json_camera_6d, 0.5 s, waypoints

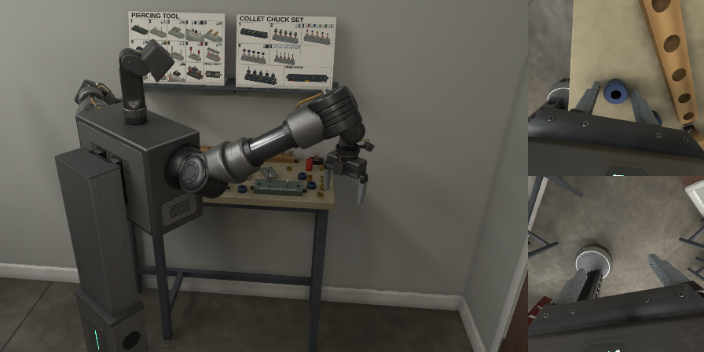R 238 50 1458, -1 89 46, 73 32 -60, 110. L -575 -35 2236, -2 89 46, 73 -30 61, 55. Base. Camera 1032, 1 -89 -46
{"right": {"position": [0.238, 0.050, 1.458], "rotation": [0.681, -0.329, 0.654, 0.732, 0.324, -0.599], "gripper": 0.110}, "left": {"position": [-0.575, -0.035, 2.236], "rotation": [-0.678, -0.353, 0.644, 0.735, -0.302, 0.608], "gripper": 0.055}, "base": [0.000, 0.000, 0.000]}

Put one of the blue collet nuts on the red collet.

{"right": {"position": [0.238, 0.050, 1.458], "rotation": [0.682, -0.330, 0.653, 0.732, 0.325, -0.599], "gripper": 0.110}, "left": {"position": [-0.575, -0.031, 2.238], "rotation": [-0.678, -0.354, 0.644, 0.735, -0.306, 0.605], "gripper": 0.015}, "base": [0.000, 0.000, 0.000]}
